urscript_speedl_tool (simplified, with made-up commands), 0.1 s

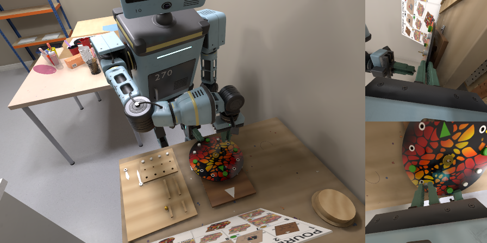R 133 609 521, -1 100 0, -96 -1 -28, 12. L 32 651 556, 44 0 -90, -1 100 -1, 6. Base. Camera 685, -5 69 72, 100 8 0

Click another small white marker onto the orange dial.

right: speedl(in_tool([0.001, -0.013, 0.040, 0.00, 0.00, 0.00]), a=5)
right: rq_move(255)
left: speedl(in_tool([0.000, 0.000, 0.000, 0.00, 0.00, 0.00]), a=5)
left: rq_move(255)
set_base([0.000, 0.000, 0.00])
